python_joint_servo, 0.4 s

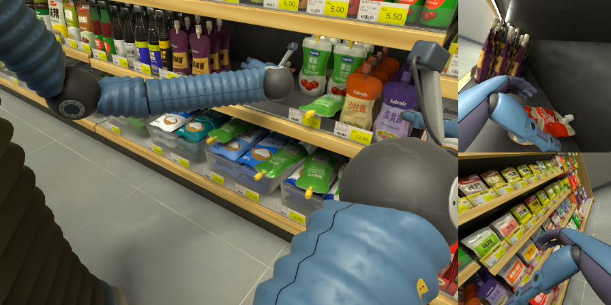R joints 30 25 -35 106 3 -32 110, 797 -18 657, 45 86 -26, 89 -46 0, 116, tips 15 -27 139, 23 111 142, 6 111 142, -11 111 137. L joints 25 15 3 73 117 84 -17, 732 677 466, 56 75 -35, 78 -62 -9, 104, tips 15 18 141, 23 -101 142, 6 -101 142, -10 -102 137. Torso joints 209. Camera 468 -317 866, 10 81 -58, 99 -13 -2
right.servo_j([0.527, 0.428, -0.617, 1.845, 0.045, -0.559, 1.924])
right.gripper.move(0.116)
right.move_thumb(0.015, -0.027, 0.139)
right.move_index(0.023, 0.111, 0.142)
right.move_middle(0.006, 0.111, 0.142)
right.move_ring(-0.011, 0.111, 0.137)
left.servo_j([0.438, 0.266, 0.048, 1.279, 2.039, 1.474, -0.302])
left.gripper.move(0.104)
left.move_thumb(0.015, 0.018, 0.141)
left.move_index(0.023, -0.101, 0.142)
left.move_middle(0.006, -0.101, 0.142)
left.move_ring(-0.010, -0.102, 0.137)
torso.move(0.209)

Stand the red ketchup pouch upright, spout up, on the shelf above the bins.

left.servo_j([0.434, 0.269, 0.069, 1.311, 2.116, 1.455, -0.436])
left.move_thumb(0.015, 0.019, 0.141)
left.move_middle(0.006, -0.101, 0.141)
left.move_ring(-0.010, -0.102, 0.138)
